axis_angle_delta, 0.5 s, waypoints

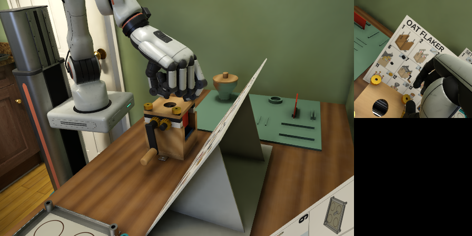R 574 -362 182, 0 0 -100, 99 -15 0, 19, tips 24 38 154, 24 96 156, 9 62 105, -14 57 94, -30 55 85. Base. Camera 763 -972 463, -26 85 -46, 96 27 -6

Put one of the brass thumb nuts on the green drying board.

position: 0.0 -0.1 -2.8; thumb: 0.0 0.0 0.0; index: -0.1 0.0 0.0; middle: 0.0 0.0 0.0; ring: 0.0 0.0 0.0; little: 0.0 0.0 0.0
base: 0.0 0.0 0.0
